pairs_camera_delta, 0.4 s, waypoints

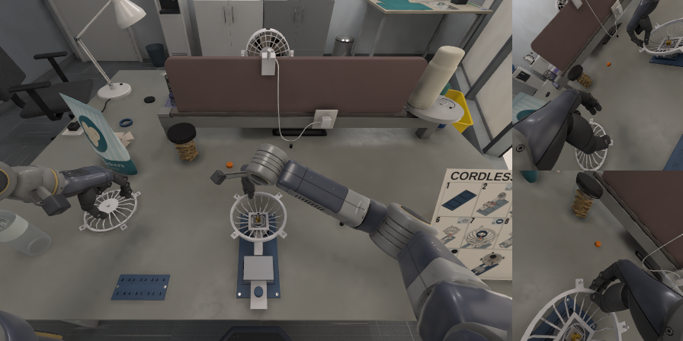R -18 69 666, 1 74 67, -24 -65 72, 0, tips 15 40 124, 24 52 126, 6 53 124, -11 43 56, -22 41 51. L -345 80 535, 0 67 75, -42 68 -61, 50, tips 15 -14 124, 23 -79 125, 6 -79 125, -10 -40 66, -21 -39 59. Base. Head 0 48. Camera 624, 0 -67 -74

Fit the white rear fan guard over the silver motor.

R: position x=+0 y=+2 z=+1 rotation rx=+2.2 ry=-1.7 rz=+1.6 thumb thumb_x=+8 thumb_y=+40 thumb_z=-24 index index_x=-6 index_y=-23 index_z=-13 middle middle_x=-1 middle_y=-16 middle_z=-9 ring ring_x=+0 ring_y=+0 ring_z=+0 little little_x=+0 little_y=+0 little_z=+0 | L: position x=+0 y=+0 z=+0 rotation rx=+0.0 ry=+0.0 rz=+0.0 thumb thumb_x=+0 thumb_y=+0 thumb_z=+0 index index_x=+0 index_y=+0 index_z=+0 middle middle_x=+0 middle_y=+0 middle_z=+0 ring ring_x=+0 ring_y=+0 ring_z=+0 little little_x=+0 little_y=+0 little_z=+0 | head pan=-0.1 tilt=+0.0
